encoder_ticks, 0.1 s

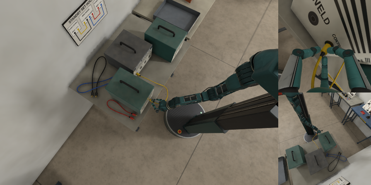R joints -59 -5 79 15 -29 73, 348 325 867, 78 26 -57, 55 -73 41, 24, tips 0 -22 151, 14 8 150, -20 12 151. Torso joints 842. Base. Camera 187 577 2102, 24 -16 -96, -62 -78 -3
1373,1992,2944,2222,1714,2880,24,0,-22,151,14,8,150,-20,12,151,842,0,0,2048

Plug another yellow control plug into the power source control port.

1360,1984,2923,2221,1754,2877,27,0,-21,152,16,9,152,-20,12,152,842,0,0,2048
